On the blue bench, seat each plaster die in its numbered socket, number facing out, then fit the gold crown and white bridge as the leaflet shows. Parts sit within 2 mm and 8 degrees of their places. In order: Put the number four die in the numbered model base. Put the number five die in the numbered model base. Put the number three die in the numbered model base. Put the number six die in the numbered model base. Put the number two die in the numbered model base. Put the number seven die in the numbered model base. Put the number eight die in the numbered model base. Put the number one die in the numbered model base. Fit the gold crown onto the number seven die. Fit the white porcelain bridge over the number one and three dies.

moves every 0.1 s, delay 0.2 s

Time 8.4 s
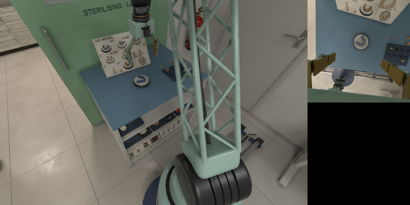C550 R483630448500600500582500557176e507469361

hold
B500496500
B500485500
B500470500
B500455500
B500446500
B500443500
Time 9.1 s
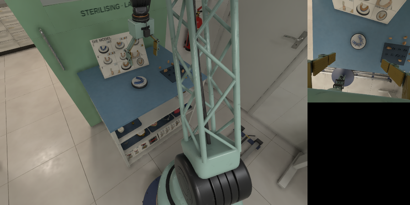C550 R483630448501600500582499557176e505469360

B500445500
B500451501
B500462501
B500476500
hold
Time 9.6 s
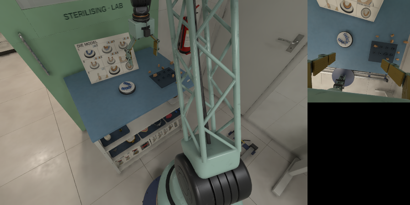C550 R483630448500600500582500557176e505469360

hold
hold
hold
hold
hold
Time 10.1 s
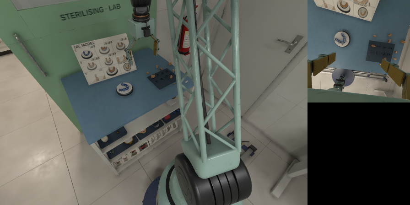C550 R483630448500600500582500557176e507469362

R506505504500495501500
R512510509499489501500
R518516514498484502500
R521518517498480503500
R526521519499477504500
R528524521500474505500
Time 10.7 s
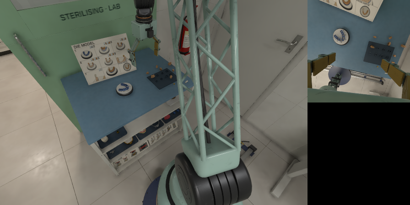C550 R487634451499600498573502568176e509472366

R529525522501473505500
R530525522501473505500
R529525522502473505500
R529525523502473505500
R529525522503473506500
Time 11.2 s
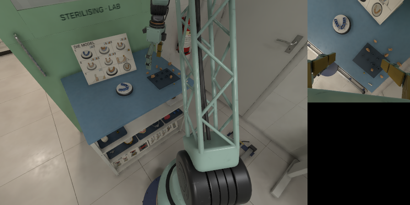C550 R501646462492600494534508594176e519482380

R529525522504474506500
R527523520505476506500
R524519518505479505500
R520516514504482504500
R515513511504486503500
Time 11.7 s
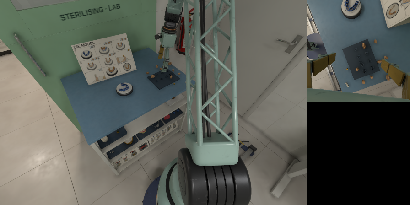C550 R516658473484598492486506599176e530494393

R508508506503493501500
R503502503502498500500
hold
R500500500
hold
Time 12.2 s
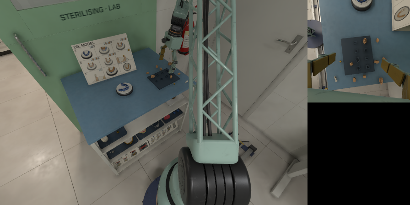C550 R522664477481598492465501594176e536500398

hold
hold
R499500499
hold
hold
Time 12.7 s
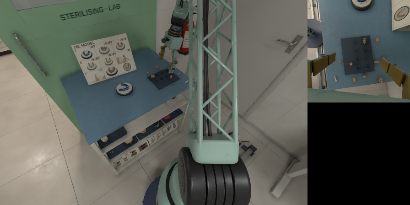C550 R522664477482598493466500594176e536500397

hold
R488503499501499498460
R476507497501498495460
R461512495502497491460
R456514495504496489460
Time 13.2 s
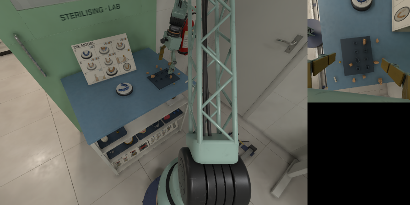C550 R519665477483598494465500594176e534500397

R456516495505496490460
R462516495505496492460
R475515497503497495460
R485511498502498497460
R495506499501499499460
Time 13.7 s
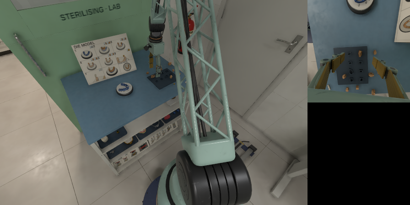C550 R499672475498600499459501591110e514500397

R498502499501500500460
R500500500501500501468
hold
hold
hold
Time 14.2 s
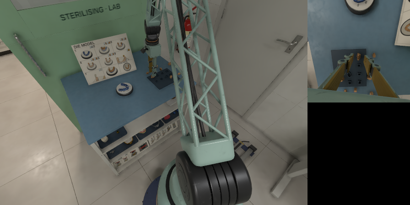C550 R497674474500600500458500591042e510501397

hold
R500504501499500500487
R501509501
R501513501
R501513500500501500500
R500511500
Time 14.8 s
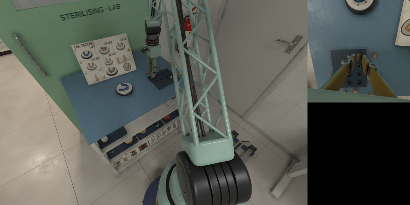C550 R497676475500600499458500591029e511503398

R500510500
R500506500
hold
R500501500
R500500500501500500480
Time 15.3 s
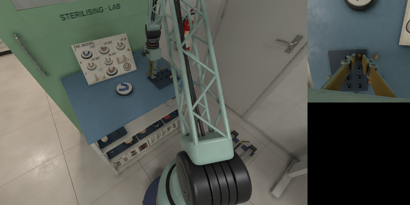C550 R497681475500600499459501591029e510506401

hold
R500501500
hold
hold
hold
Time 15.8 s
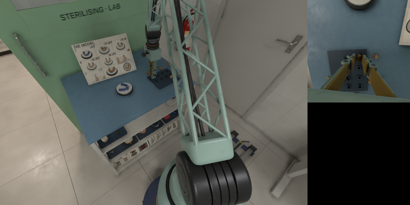C550 R497682475500600500459500591029e510506401

hold
hold
hold
hold
hold
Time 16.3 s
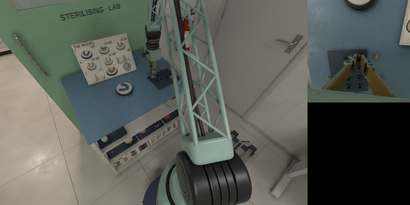C550 R497682475500600500459500591016e510506401

hold
R500494500
R499487500
R496481497
R492481494499499500500
R483483487499498500500
R475485481499497500500
R466490474500496499500
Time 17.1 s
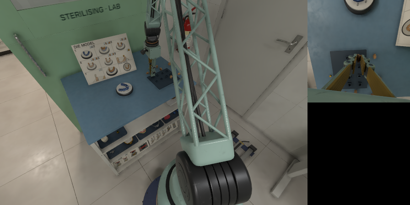C550 R496676473500600500458500591016e510502397

R460494470500495499500
R458496467499495500500
R458498467499494501500
R458499467498494501500
R458500467498494501500
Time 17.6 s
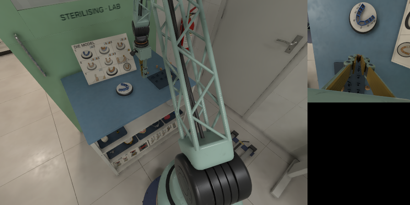C550 R478671461501600501452500588016e498494388

R458501468498495501500
R459500469499495501500
R464502473499495501500
R471504477499495501500
R482506485
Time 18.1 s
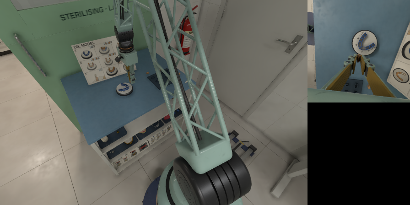C550 R457671444501600501444500583016e484491380

R490507492
hold
R499502500
hold
hold
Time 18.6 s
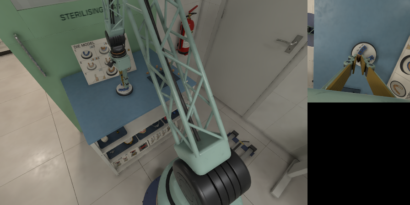C550 R448673437501600500440500580016e478492377

hold
hold
R500501500500499500500
R500502500
R500503500
R500504500
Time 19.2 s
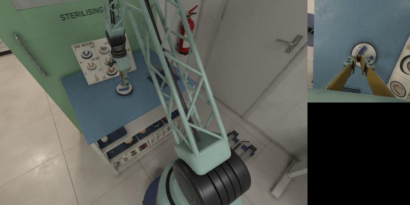C550 R448673437500600500440500580016e478492378

R500504500
R500504500
R500503500
R500503500
R500504500
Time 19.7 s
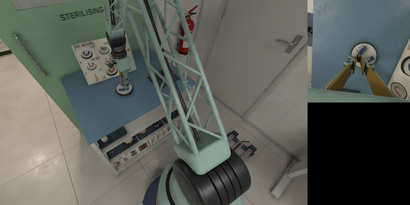C550 R447675437500600500439500579016e478493378

R500504500
R500504500
R500503500
R500502500
hold
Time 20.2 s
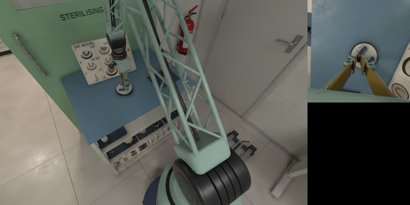C550 R448677437500600500439500579016e477494379

hold
R500500500500500500510
R500500500500500500508
hold
hold
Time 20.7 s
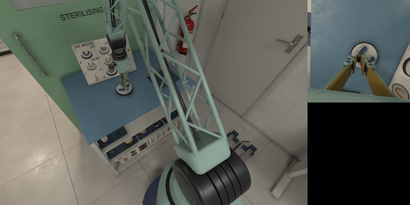C550 R448678437500600500439500579016e477494380

R500497500
R500490500
R501482501
R503477503
R508478508500501500518
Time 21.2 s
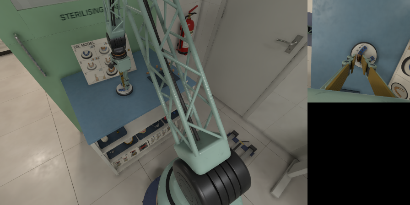C550 R448675437500600500439500579024e477493379

R516483516500502500500
R525491525499504500500
R533498533499505500500
R539502538500505500500
R541504540500504500500
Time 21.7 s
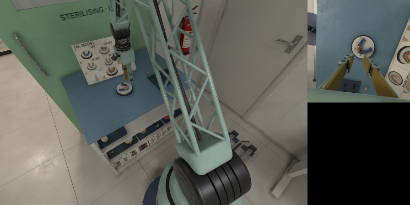C550 R455666445500600500442500582042e484489377

R541504540500505499500
R540503540501505499500
R540503540502504499500
R541503541502504499500
R541504540502504499500
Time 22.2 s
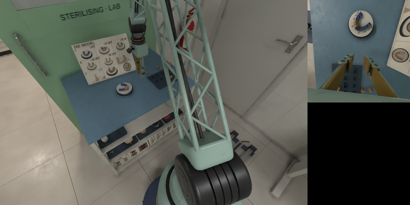C550 R476668465499600498449501586042e497495389

R541505540501504499500
R541504540502504499500
R541504541502503499500
R541503540502503499500
R541504541502503499500
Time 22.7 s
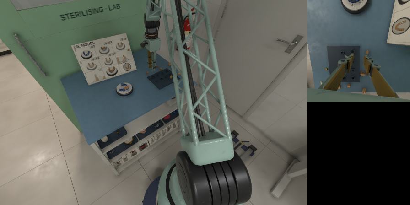C550 R498670486499600499456501590042e511505399

R540505540502503499500
R540504541502503499500
R540504540502503499500
R540504540
R536506536502502499500
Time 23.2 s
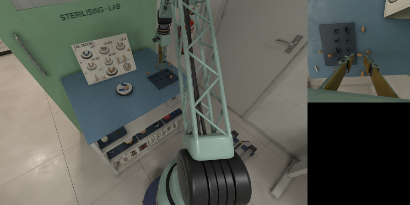C550 R519671506499600498460501592042e523518410

R530509531
R521511522
R512511513
R505508505
hold
